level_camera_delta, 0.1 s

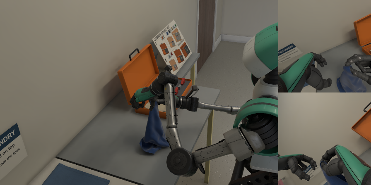R 15 789 1242, -70 -14 -70, -63 -34 70, 0, tips 15 43 122, 23 55 124, 6 55 124, -10 43 56, -22 42 51. L -27 775 1171, -4 98 20, 96 9 -28, 47, tips 15 -16 124, 24 -77 125, 6 -77 125, -10 -41 65, -21 -39 60. Base. Camera 1838, -3 51 86, 100 6 0

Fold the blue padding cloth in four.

R505486503502491485500t501507497i499495498m500496498r500500500l500500500 L493491485508503496500t500499500i500500500m500500500r500501501l500500500 B500500500
